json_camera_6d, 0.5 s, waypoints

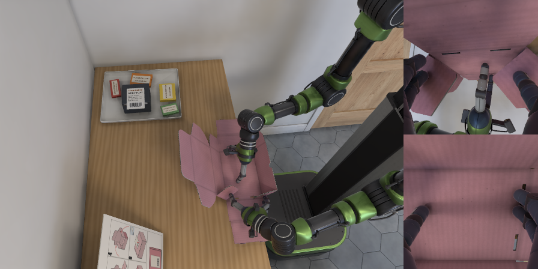R 133 128 1227, -25 52 81, -20 -85 49, 110, tips 0 -65 144, 12 62 147, -12 63 146. L 176 242 1130, -2 -30 95, -99 -14 -7, 112, tips 0 65 145, 12 -64 147, -12 -64 147. Base. Camera 1123, 4 -53 -85
{"right": {"position": [0.133, 0.128, 1.227], "rotation": [-0.947, 0.038, -0.318, -0.197, -0.851, 0.487], "gripper": 0.110, "thumb": [0.000, -0.065, 0.144], "index": [0.012, 0.062, 0.147], "middle": [-0.012, 0.063, 0.146]}, "left": {"position": [0.176, 0.242, 1.130], "rotation": [-0.158, 0.943, 0.292, -0.987, -0.143, -0.070], "gripper": 0.112, "thumb": [0.000, 0.065, 0.145], "index": [0.012, -0.064, 0.147], "middle": [-0.012, -0.064, 0.147]}, "base": [0.000, 0.000, 0.000]}

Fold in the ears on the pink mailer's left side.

{"right": {"position": [0.134, 0.134, 1.241], "rotation": [-0.950, 0.034, -0.311, -0.190, -0.853, 0.487], "gripper": 0.109, "thumb": [0.000, -0.064, 0.145], "index": [0.012, 0.062, 0.147], "middle": [-0.012, 0.062, 0.147]}, "left": {"position": [0.162, 0.204, 1.159], "rotation": [-0.113, 0.942, 0.316, -0.991, -0.083, -0.105], "gripper": 0.110, "thumb": [0.000, 0.064, 0.145], "index": [0.012, -0.064, 0.146], "middle": [-0.012, -0.063, 0.147]}, "base": [0.000, 0.000, 0.000]}
